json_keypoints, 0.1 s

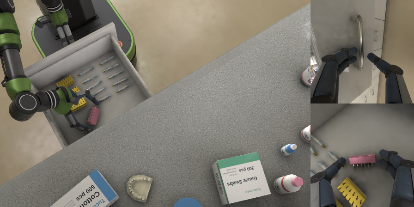R 588 -171 26, 53 47 -71, 68 -73 2, 78, tips 0 -48 145, 12 47 147, -12 47 147. L 335 -110 51, 78 -14 -61, -60 11 -79, 23, tips 0 21 146, 12 -19 147, -12 -19 147. Camera 989 -164 1102, -28 18 -94, 54 84 0
{"right": {"points": [525.0, -226.9, 111.0, 555.2, -134.9, 24.9, 621.5, -206.3, 27.1], "thumb": [0.0, -47.7, 145.3], "index": [11.5, 46.9, 146.6], "middle": [-11.5, 46.8, 146.7]}, "left": {"points": [241.7, -92.8, 125.0, 321.9, -107.2, 34.3, 347.8, -112.0, 68.1], "thumb": [0.0, 20.7, 145.6], "index": [11.5, -19.1, 146.8], "middle": [-11.5, -19.4, 146.6]}}

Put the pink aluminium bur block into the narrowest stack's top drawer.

{"right": {"points": [525.1, -226.9, 111.0, 561.7, -141.9, 25.2, 615.1, -199.4, 26.9], "thumb": [0.0, -35.7, 145.3], "index": [11.5, 34.9, 146.5], "middle": [-11.5, 34.8, 146.7]}, "left": {"points": [241.7, -92.8, 125.0, 324.8, -107.7, 38.1, 344.9, -111.5, 64.3], "thumb": [0.0, 15.7, 145.7], "index": [11.5, -14.1, 146.8], "middle": [-11.5, -14.4, 146.6]}}
